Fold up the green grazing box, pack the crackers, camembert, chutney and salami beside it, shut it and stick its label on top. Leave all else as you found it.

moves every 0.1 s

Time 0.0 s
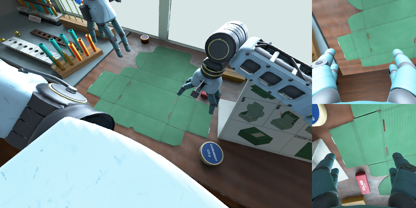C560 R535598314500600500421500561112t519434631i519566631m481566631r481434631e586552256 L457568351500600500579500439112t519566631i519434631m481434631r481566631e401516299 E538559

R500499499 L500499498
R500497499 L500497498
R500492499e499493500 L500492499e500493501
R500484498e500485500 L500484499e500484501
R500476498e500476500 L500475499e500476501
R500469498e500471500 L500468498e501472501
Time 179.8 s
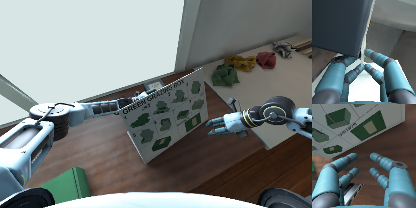C555 R557624305456589514589541517024t519480631i519520631m481520631r481480631e625555237 L504639363592510539500403526000t518507632i519494631m481495632r481507631e418585293 E500554

L496473506485500493500t500481489i500527482m500528481r500474483
L495469507485500493500i500527482m500528481r500473483
L494467508487500494500r500474483
L494465508490500495500
L493462505
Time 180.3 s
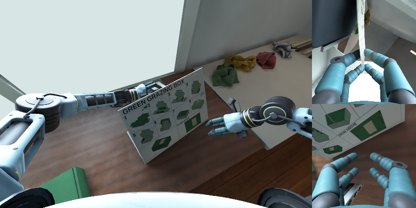C555 R557624305456589514589541517024t519480631i519520631m481520631r481480631e625555237 L502626366593509536491411545000t519505630i519495631m481497631r481507631e414576295 E500554

L490459499498500499500
L478461489501500501500
L466466481503501501500
L459475475503501501500
L459484475503501500500
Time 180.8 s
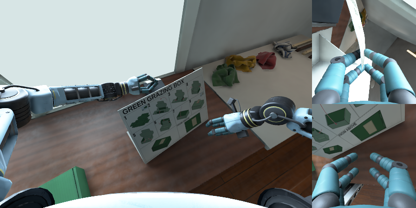C555 R557624305456589514589541517024t519480631i519520631m481520631r481480631e625555237 L493611362593510537491411545000t519505630i519495631m481497631r481507631e400565291 E500554

L471491482
hold
L495499496
hold
hold
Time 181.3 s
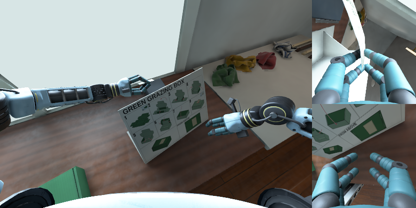C555 R557624305456589514589541517024t519480631i519520631m481520631r481480631e625555237 L486609358593509536491411544000t519505630i519495631m481497631r481507631e394563287 E500554

hold
B498502503
B493508510
B486516520
B478524531
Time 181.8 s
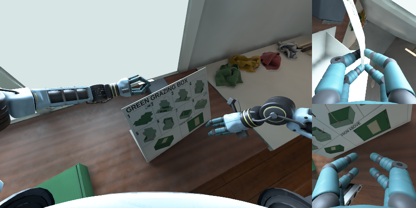C556 R557624305456589514589542517024t519480631i519520631m481520631r481480631e623555236 L485609357593509536492411544000t519505630i519495631m481497631r481507631e392563286 E500554

B471531542
B465538550
B460543557
B456546562
B454547565
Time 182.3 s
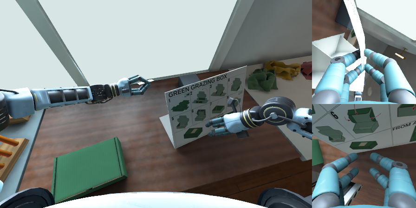C555 R557624305456589514589541517024t519480631i519520631m481520631r481480631e625555236 L486609357593509536491411544000t519505630i519495631m481497631r481507631e394563286 E500554

B453548566
B453548565
B455546563
B459543558
Lt500483490i501528481 B464538552
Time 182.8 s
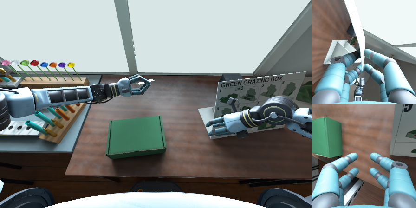C555 R558624305457589514590541517024t519480631i519520631m481520631r481480631e626556237 L486609358593508536491411544000t519505630i519495631m481497631r481507631e395563288 E500554

B470532544
B477525534
B484518523
B491510513
hold
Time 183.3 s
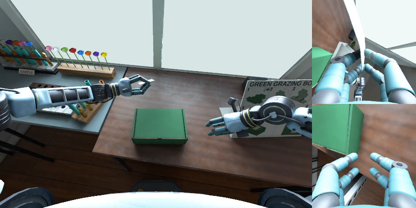C555 R558624306457589514590541517024t519480631i519520631m481520631r481480631e626556238 L486609358593508536491411544000t519505630i519495631m481497631r481507631e396563288 E500554

hold
hold
hold
hold
hold
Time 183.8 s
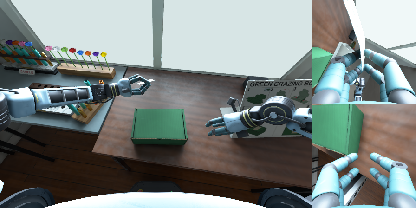C555 R557624305456589514589541517024t519480631i519520631m481520631r481480631e625555237 L486609358593509536491411544000t519505630i519495631m481497631r481507631e394563287 E500554

hold
hold
hold
hold
hold
hold
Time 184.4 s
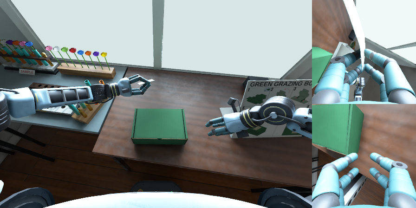C555 R557624305456589514589541517024t519480631i519520631m481520631r481480631e625555237 L486609358593509536491411544000t519505630i519495631m481497631r481507631e394563287 E500554

R496500503497507498500t500504500i500496500m500495500r500505500 L503501489500503500500
R493501507494514496500 L508503478500506500500
R488501512489523493500t500504500i500496500m500495500r500505500 L513505465501509500500
R485502516487529491500t500504500i500496500m500495500r500505500 L517506456501511500500
R483502518485533489500t500504500i500496500m500495500r500505500 L518507450501513500500
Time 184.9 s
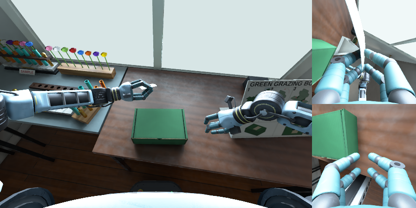C555 R555625309465593513593536493015t519485631i519516631m481515631r481486631e624554247 L490610348595509528495410544000t519505630i519495631m481497631r481507631e393563286 E500554

R482502519485534489500t500504500i500496500m500495500r500505500 L519507448501514500500
R482502519484535489500t500504500i500496500m500495500r500505500 L519507447501514500500t500483491i501528481
R482502519484535489500t500504500i500496500m500495500r500505500e473487558 L520507447501514501500
R482502519484536489500t500504500i500496500m500495500r500505500e469487555 L520507447501514501500
R482502519485535489500t500505500i500496500m500495500r500505500 L520507448501514501500
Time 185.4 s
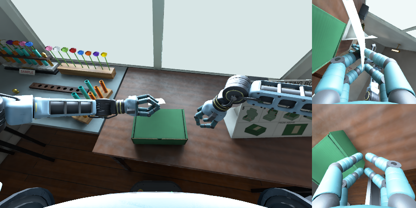C555 R548626316483598504583517447004t519490631i519511631m481508631r481492631e615549271 L497613329599509512503410543000t519505630i519495631m481497631r481507631e393564286 E500554

R483502520485535488500t500505500i500496500 L517507454500512500500
R483502520485535489500i500496500 L515505461501510500500
R483502519485535489500t500501500i500499500m500496499r500504499 L511504470500508500500
R483503519485535489500t500504499i500495498m500492497r500508497 L508503478501506500500
R483503519484535489500t500504498i500494497 L505501486500504500500
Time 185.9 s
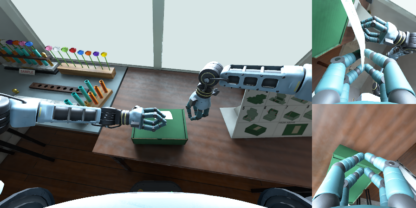C555 R541627325498599484542486410000t519494631i519508631m481506632r481494632e599548289 L504616311599509496510410541000t519505630i519495631m481497631r481507631e394565286 E500554

R484503519485534489500i500495498
R485502517487530491500m500493497r500507497 L500499497500501500500
R488502514490524493500i500495498 L500499499i501528480
R492501508493515495500 Li501528480
Li501528480
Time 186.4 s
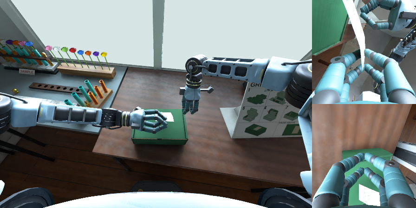C555 R536628331500594466501466406000t519495631i519508631m481506632r481494632e586551297 L505616309599509494511409541000t519505630i519495631m481497631r481507631e395565287 E500554

Rt500503499r500506497 Li501528480
R501499499501501500500m500494497 L500500499i501528480
Li501528480
Rt500503499 Li501528480
Ri500496498 Li501528480
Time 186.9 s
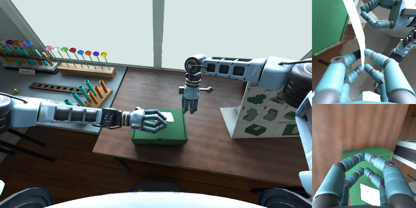C555 R535628332500594465498465406000t519495631i519508631m481506632r481494632e585551298 L505616309599509494511409541000t519505630i519495631m481497631r481507631e395565287 E500554

Rt500502498 Li501528480
Rr500505497 Li501528480
Rm500495497 L501500499i501528480
Li501528480
Li501528480
L501499499i501528480
Li502528480
Rr500504498 Li502528480
Li502528480
R492497500499500500500m500496498 L500503502i502528480
R477491503497500500500 L499509506i502528480
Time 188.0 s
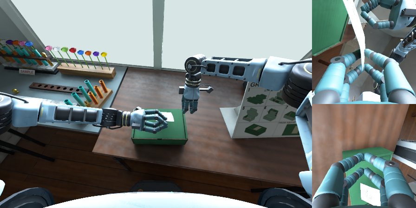C555 R535628332500594465499465406000t519494630i519507631m481506631r481493631e585551298 L505616309599509494511409541000t519505630i519495631m481497631r481507631e395565287 E500554

R461489506495500500500 L499514508500500499500i502528480
R450492506494500500500 L498517506499500499500i502528480
R448499504494500500500t500502499 L499516501497499499500i502528480
R453506500495500501500 L499514496496500500500i502528480
R464512498497500501500i500497498 L500511493496500502500i502528480
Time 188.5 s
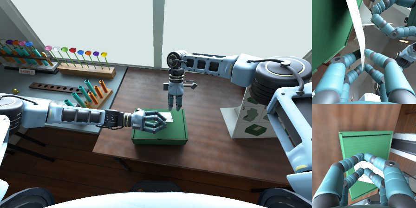C555 R517626334500591458499458409000t519494630i519507631m481506631r481494631e567555303 L505623311600508494509410544000t519505630i519495631m481497631r481507631e398569288 E500554

R477517496498500501500 L501508495497501504500i502528480
R488519497498500500500r500504498 L501506498499502505500i502528480
R495519497499500500500i500497499 L501505502500503506500i502528480
R498517497 L501503504500503506500i502528480
R500514498 L501502504500503505500i502528480
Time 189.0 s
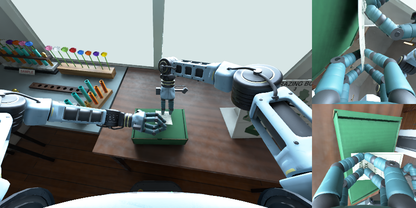C555 R510634333500589455499455411000t519494630i519508630m481506631r481494631e559560303 L505626311599514491517412545000t519505630i519495631m481497631r481507631e400567290 E500554

R500510498 Li502528480
L501500500i502528480
Rm500496498r500502499 Lt499484491i502529480
Rm500496498 Li502529480
Rt500506498i500491496m500489495r500507496 Li502529480
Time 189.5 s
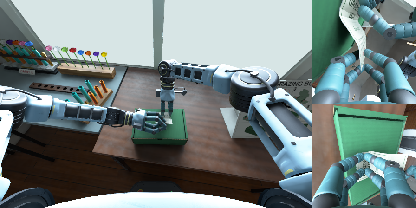C555 R510636333499589455499455411000t519494630i519508630m481508631r481495630e558562303 L505626312598517490519413545000t518506630i519495631m481497631r481507631e401565291 E500554

Rt500510496i500485493m500483491r500514493 Li502528480
Rm500482491 Lt500484492i502528480
Ri500485493 Li502528480
Rt500509496r500514494 Li502529480
Rm500482492 Li502529480
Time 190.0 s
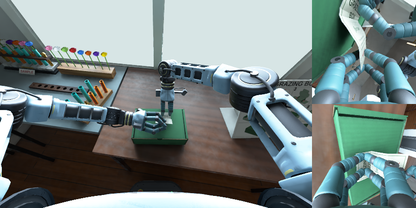C555 R510636333499589455499455411000t519496630i519507630m481507631r481496630e558562303 L505626312598517490519413545000t518506631i519495631m481497631r481507631e401565291 E500554

Ri500485493r500515494 Li502529480
R501500498r500515493 Li502528480
Rm500481491 Li502528480
Rt500510495i500484492r500515492 Li502529480
Li502529480
Lt500487494i502522486m500521487r500480488
Lt500496498i501508496m500508496r500493497
Lt500501500i500499500m500499500r500501500
Rt500504499i500493498m500490496r500506498 Lt500503500i500497500m500497500r500503500
Rt500502500i500497499m500493497r500503499 Lt500505500i500495500m500495500r500504500
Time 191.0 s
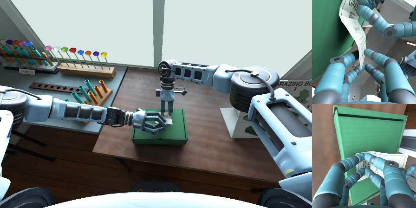C555 R510636333499589455499455411000t519496630i519507630m481507632r481497630e559562303 L505626312598516490519413545000t518507631i519494631m481495631r481508631e401565291 E500554

Rt500503498i500494497m500490495r500506497 Lt500510500i500490500m500490500r500506500
Rt500507496i500487493m500484492r500513493 Lt500507500i500489500m500491500
Rt500510495i500483492m500481490r500516492 Li500490500r500504500
Rm500480490r500516492 L501499499
hold
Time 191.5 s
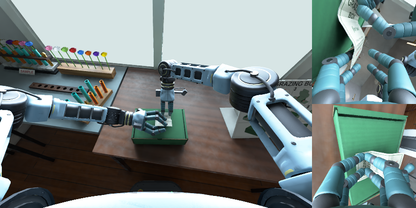C555 R510636333500589455499455411000t519496630i519507631m481507632r481496630e558562303 L505626312598517490519413545018t518516631i519481631m481485631r481515631e401565291 E500554

L501500498501500502500
L502501496504502507500i500500501
R501501499 L503503493508504514500i500501501
Rm500481490 L504505490511505519500i500502501
L505507489513504522500i500503500e514466512
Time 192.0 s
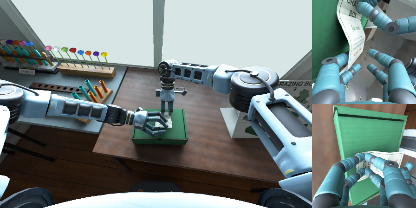C555 R510636333500589455499455411000t519496630i519507631m481507632r481496630e559562303 L506627310595529488532413538018t518516631i519481631m481485631r481515631e402560293 E500554

Re498503500 L506507489513503521500i500503500e517465512
Ri500484492e497498500 L506507490512501520500i500503500e519468511
L505506491510500517500e518473509
L503504492507499515500i500502500
R500501498 L502503492505498511500
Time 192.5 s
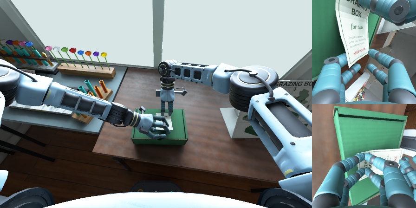C555 R510637333499589455499455411000t519496630i519507631m481507632r481496630e558561303 L507631307583555494555420524015t518516631i519484631m481485631r481515631e407548296 E500554

L502502493504497509500
L502501493503496506500
L502500493502496504500i500501499
L501501493501497502500
L501501493501497501500i500500499
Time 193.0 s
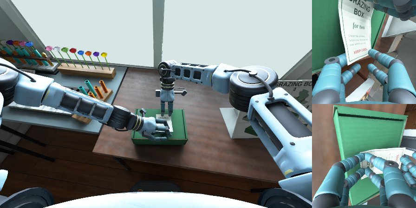C555 R510637333499589455499455411000t519496630i519507631m481507632r481497630e558561303 L508632304578562500561424524014t518516631i519486631m481485631r481515631e407548296 E500554

L501500494501497501500i500499500
L501500493500496500500e489514495
Re499504500 L500500493e489514494
L498500492e488513493
L495499489e487510492
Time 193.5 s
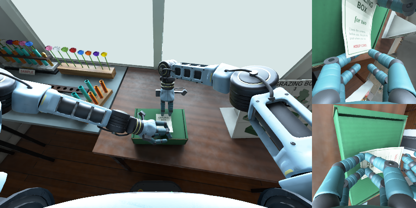C555 R510636333499589455499455411000t519496630i519507631m481507632r481497630e558561303 L508632302578563503560424526014t518516631i519485631m481485631r481515631e403553294 E500554

L492498487
L493499489
L496499494
hold
hold
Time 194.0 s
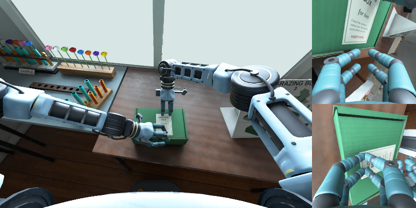C555 R510636333499589455499455411000t519496630i519507631m481507632r481497630e558561304 L505631299578563503560424526014t518516631i519485631m481485631r481515631e399555291 E500554

hold
hold
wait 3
R499497497508500500500 L489499502500498504500
R496494496516500500500 L476497504499496508500
R494493494523500500500 L462498509498492512500
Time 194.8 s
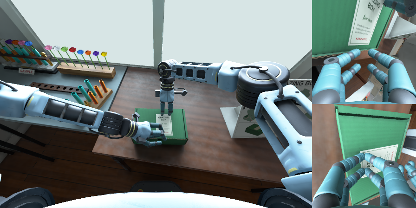C555 R509635333500594465499465406000t519496630i519507631m481507632r481496631e561558303 L500631300575566505563427528014t518516631i519485631m481485631r481515631e398552290 E500554

R492495491525500500500 L456499511498490515500
R493498490525500500500e518473498 L460504511498491514500e493474491
R495501490524500500500 L470507510499493512500e495487494
R498505491519500500500 L482510506499496508500e496500497
R499507493513500500500 L491509503e496506498
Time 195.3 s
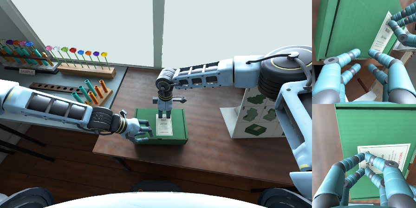C555 R507636331500600496499496400000t519496630i519507631m481507632r481496631e569548303 L487633304563577511570438537014t518516631i519485631m481485631r481515631e394544287 E500554

R500505492507500500500 L497506500e498508499
R500504490t500503499i500493497m500490496r500507497
R500504483501500500500t500501499i500496498m500494498r500505498
R500504478m500495498r500505498
R501504480i500496498 Li500498501
